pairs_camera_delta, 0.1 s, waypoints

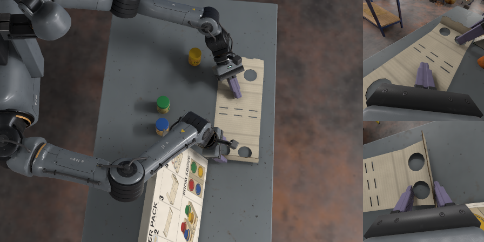R 141 102 2039, 41 32 86, -12 95 -30, 52. L 197 -94 2117, 36 90 26, -90 41 -16, 0. Base. Camera 1965, 2 -35 -94

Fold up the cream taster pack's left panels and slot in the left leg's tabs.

R: position x=+0 y=-22 z=-20 rotation rx=-0.3 ry=+1.2 rz=-0.6 grip=-1 | L: position x=-6 y=+4 z=+12 rotation rx=+1.1 ry=-1.2 rz=-0.3 grip=+1 | base forward=+0 left=+0 turn_left=+0.0
